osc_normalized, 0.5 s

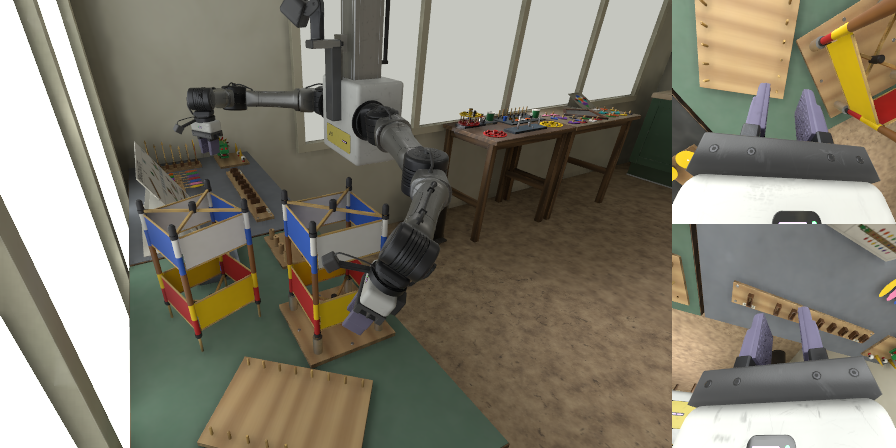R 539 -103 267, 0 0 -100, 57 -82 0, 32. L 416 798 196, 37 -28 -88, -60 -80 0, 31. Camera 658 1256 676, -35 -80 -48, -91 41 -1

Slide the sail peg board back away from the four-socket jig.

[0.000, 0.000, -0.247, 0.000, 0.000, 0.000, 0.31, 0.000, 0.000, -0.249, 0.000, 0.000, 0.000, 0.33]
